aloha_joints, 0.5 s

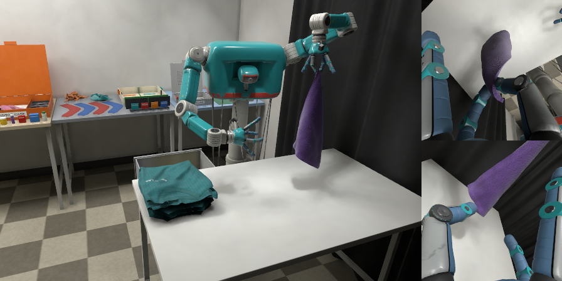R joints 29 17 -28 67 119 -67 -4, 459 -26 1071, -4 100 -3, 100 4 0, 56, tips 0 -35 123, 90 0 114, 0 35 123, -96 0 108. L joints 118 65 -92 101 114 -89 171, 447 231 1373, 13 6 -99, 41 -91 0, 0, tips 0 7 120, 83 0 119, 0 -7 121, -85 0 117. Torso joints 657. Base. Camera 1773 -472 1615, -91 15 -39, 15 99 3
[2.061, 1.141, -1.606, 1.771, 1.987, -1.553, 2.987, 0.00, 0.000, 0.007, 0.120, 0.083, 0.000, 0.119, 0.000, -0.007, 0.121, -0.085, 0.000, 0.117, 0.504, 0.303, -0.482, 1.170, 2.073, -1.175, -0.075, 0.44, 0.000, -0.035, 0.123, 0.090, 0.000, 0.114, 0.000, 0.035, 0.123, -0.096, 0.000, 0.108, 0.657, 0.000, 0.000, 0.000]

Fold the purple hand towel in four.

[2.022, 1.094, -1.588, 1.658, 2.154, -1.653, 2.930, 0.00, 0.000, -0.010, 0.108, 0.085, 0.000, 0.117, 0.000, 0.020, 0.098, -0.086, 0.000, 0.117, 0.504, 0.303, -0.482, 1.170, 2.073, -1.175, -0.075, 0.45, 0.000, -0.034, 0.123, 0.093, 0.000, 0.111, 0.000, 0.034, 0.123, -0.096, 0.000, 0.109, 0.657, 0.000, 0.000, 0.000]
